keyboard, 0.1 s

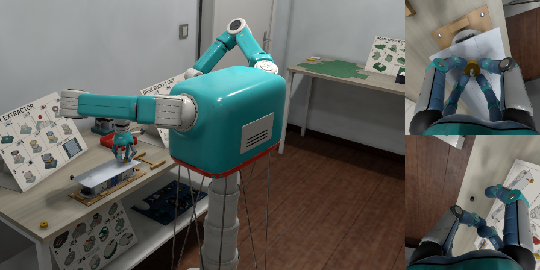R -13 766 1841, 0 100 0, -48 0 88, 0, tips 0 18 98, 33 0 123, 0 19 87, -33 0 123. L -289 830 1556, 2 100 0, 97 -2 -23, 23, tips 0 21 122, 21 0 122, 0 -16 122, -16 0 122. Base. Camera 912, 2 41 91, 100 -4 0

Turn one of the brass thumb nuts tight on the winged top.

L> r14 x4 middle 0 2 -1
